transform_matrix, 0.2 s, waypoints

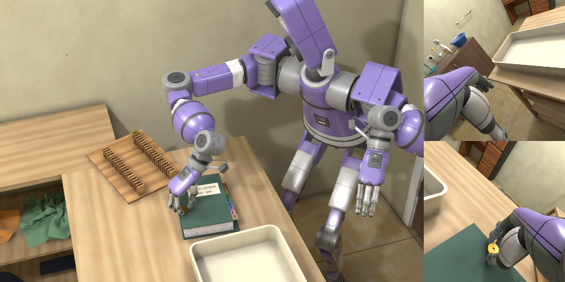R 600 -181 65, 1 1 -100, 89 -46 0, 15, tips 13 31 124, 25 60 125, 6 63 126, -10 43 56. L 421 299 204, 0 0 -100, -97 -25 0, 96, tips 15 12 123, 21 -106 124, 4 -106 125, -13 -107 122. Base. Camera 1642 659 1378, -64 -45 -62, -55 83 -4
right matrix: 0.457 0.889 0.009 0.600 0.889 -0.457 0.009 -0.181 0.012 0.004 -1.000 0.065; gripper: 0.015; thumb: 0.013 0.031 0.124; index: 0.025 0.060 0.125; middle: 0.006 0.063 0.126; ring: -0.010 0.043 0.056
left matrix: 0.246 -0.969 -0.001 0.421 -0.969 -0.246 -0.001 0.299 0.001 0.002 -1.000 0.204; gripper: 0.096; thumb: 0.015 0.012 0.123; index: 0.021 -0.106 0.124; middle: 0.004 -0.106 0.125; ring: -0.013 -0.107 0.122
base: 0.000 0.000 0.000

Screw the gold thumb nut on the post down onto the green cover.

right matrix: 0.664 0.747 0.003 0.599 0.747 -0.664 0.003 -0.182 0.004 0.000 -1.000 0.065; gripper: 0.000; thumb: 0.019 0.048 0.119; index: 0.022 0.049 0.122; middle: 0.006 0.051 0.121; ring: -0.010 0.042 0.056
left matrix: 0.246 -0.969 -0.001 0.421 -0.969 -0.246 -0.002 0.299 0.002 0.001 -1.000 0.204
